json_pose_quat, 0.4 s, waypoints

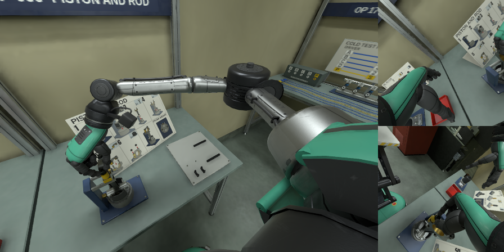R 398 38 233, 0 -2 -100, -30 95 -2, 2, tips 15 33 124, 16 56 125, 7 44 72, -10 40 64, -21 39 58. L 402 271 312, 0 0 -100, -100 0 0, 96, tips 15 12 123, 21 -106 124, 4 -106 125, -13 -107 122, -28 -104 102. Base. Camera 89 -46 581, 63 -42 -65, -54 -84 2
{"right": {"position": [0.398, 0.038, 0.233], "rotation": [0.002, 0.153, -0.988, 0.009], "gripper": 0.002, "thumb": [0.015, 0.033, 0.124], "index": [0.016, 0.056, 0.125], "middle": [0.007, 0.044, 0.072], "ring": [-0.010, 0.040, 0.064], "little": [-0.021, 0.039, 0.058]}, "left": {"position": [0.402, 0.271, 0.312], "rotation": [0.001, 0.707, -0.707, 0.000], "gripper": 0.096, "thumb": [0.015, 0.012, 0.123], "index": [0.021, -0.106, 0.124], "middle": [0.004, -0.106, 0.125], "ring": [-0.013, -0.107, 0.122], "little": [-0.028, -0.104, 0.102]}, "base": [0.000, 0.000, 0.000]}

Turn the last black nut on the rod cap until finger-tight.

{"right": {"position": [0.398, 0.038, 0.235], "rotation": [0.001, -0.218, -0.976, 0.006], "gripper": 0.000, "thumb": [0.017, 0.050, 0.119], "index": [0.019, 0.041, 0.119], "middle": [0.007, 0.044, 0.068], "ring": [-0.010, 0.040, 0.060], "little": [-0.020, 0.039, 0.055]}, "left": {"position": [0.401, 0.271, 0.312], "rotation": [0.000, 0.707, -0.707, 0.000]}}
